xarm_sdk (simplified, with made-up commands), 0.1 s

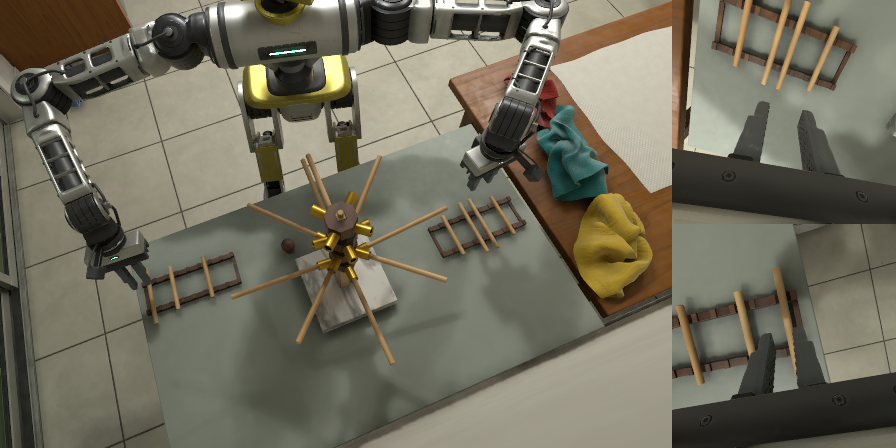R 461 -395 78, 36 8 -93, 22 -98 0, 19. L 371 369 172, 0 0 -100, 36 -93 0, 30. Base. Camera 810 37 1005, -42 2 -91, 12 99 -4
right.set_servo_cartesian([461.0, -395.1, 77.8, -179.8, -21.9, 12.5])
right.set_gripper_position(143)
left.set_servo_cartesian([370.5, 369.2, 171.8, 180.0, -0.1, 20.8])
left.set_gripper_position(228)
base.move(0.0, 0.0, 0.0)

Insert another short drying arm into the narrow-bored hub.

right.set_servo_cartesian([461.0, -397.3, 75.7, -180.1, -22.0, 12.6])
left.set_servo_cartesian([370.3, 369.4, 171.7, 180.0, -0.1, 20.8])
